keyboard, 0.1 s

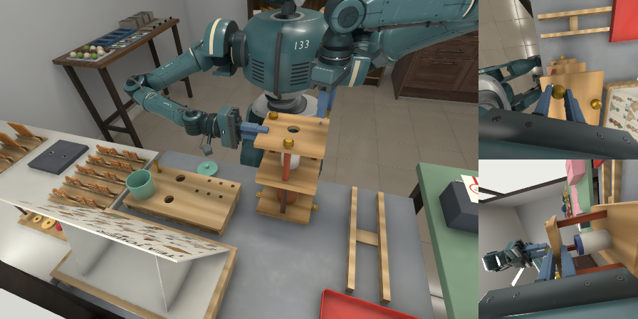R 36 401 512, 94 0 -33, 0 100 0, 12. L 185 340 515, 0 100 -1, -62 -1 -78, 25. Base. Camera 1418, -5 69 72, 100 7 0

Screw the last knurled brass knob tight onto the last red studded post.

R> x12 L> r1 w3 q2 x11
